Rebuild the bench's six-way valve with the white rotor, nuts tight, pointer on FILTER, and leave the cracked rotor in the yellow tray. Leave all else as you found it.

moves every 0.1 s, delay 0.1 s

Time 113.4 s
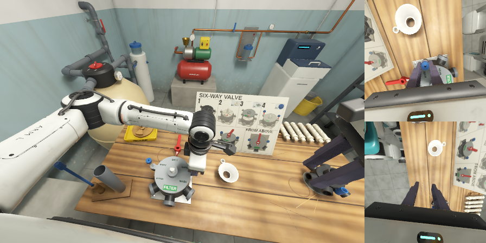C546 R583580280500600500534500594042e634526227 L512624300500600500472500404024e437551311 E509546

L499501501500554500500
L499501501500553500500
L500501501500553500500
L500501501500554500500e503493501
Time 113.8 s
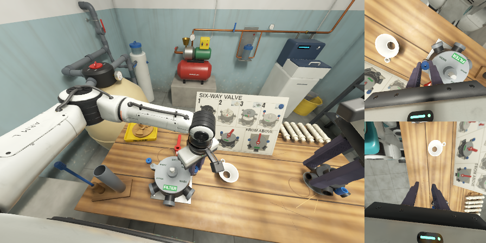C546 R583580280500600500534500594042e634526227 L512624300501600500411500454024e438548311 E509546

L500501501500554500500
L500501501500554500500
L500501501500554500500
L500501501500554500500e502492501
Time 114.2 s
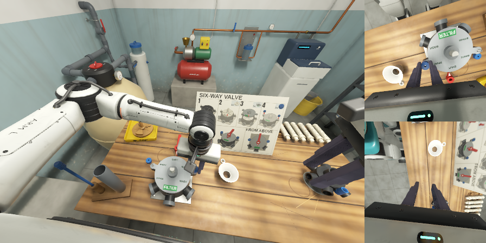C546 R583580280500600500534500594042e634526227 L512623300500600500410500543024e438545311 E509546

L500501501500554500500
L500501501501550500513
L500501501501529500500
L501501501500504500500
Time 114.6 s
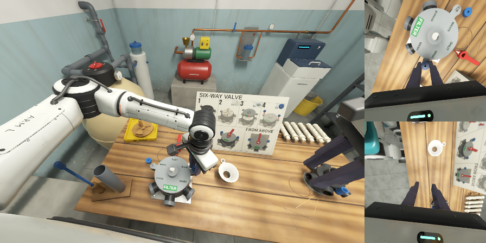C546 R583580280500600500534500594042e634526227 L512623300500600500462500593024e438543312 E509546

L501501501500477500500
L501501500500456500500
L500500500500448500500e499502500
L500500500500447500500
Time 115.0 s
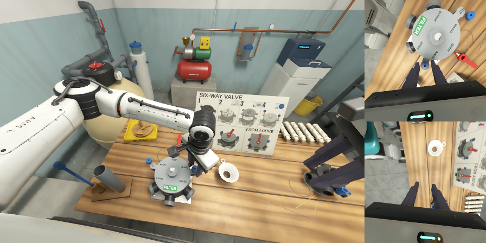C546 R583580280500600500534500594042e634526227 L512624300500600499428501569037e438544311 E509546

L500499500500447500500
L500500500500447500500
L500500500500447501500
L500500500500447501500
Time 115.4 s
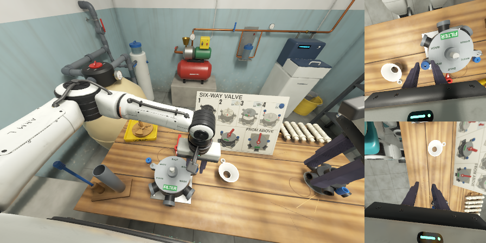C546 R583579280500600500534500594042e634525227 L512623300501600500400500497037e438546311 E509546

L500500500500447500500
L500500500501447500500e499504499
L500500500500447500500
L500500500500447500500
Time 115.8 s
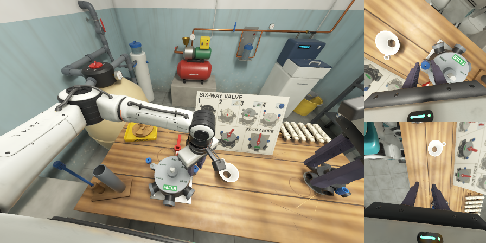C546 R583580280500600500534500594042e634526227 L512624300500600500433500426037e438550311 E509546

L500501500500447500500
L500501500500447500500e500506499
L500500500500447500500
L500499500500447500500
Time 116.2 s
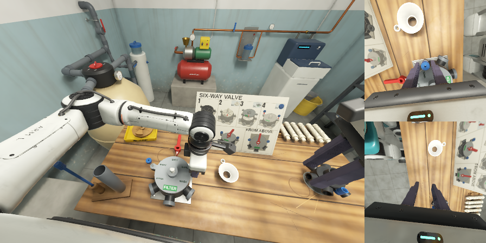C546 R583580280500600500534500594042e634526227 L512624300500600500506500400037e437553310 E509546

L500500500500447500500
L499500500500447500500
L500500500499447500500e500507498
L500500500500447500500
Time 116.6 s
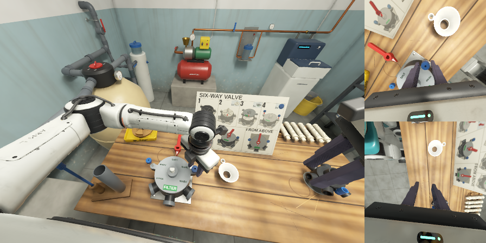C546 R583580280500600500534500594042e634526227 L512624300500600500576500435037e437557309 E509546

L500500500500447500500
L500501499500447500500
L500500500500447500500e500509497
L500500500500447500500
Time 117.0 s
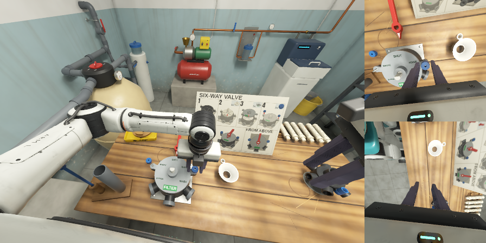C546 R583580280500600500534500594042e634526227 L512624300500600500600500500037e437560308 E509546

L500500500500447500500
L501501500500450500477
L501500500500467500500e501505498
L500500500500486500500
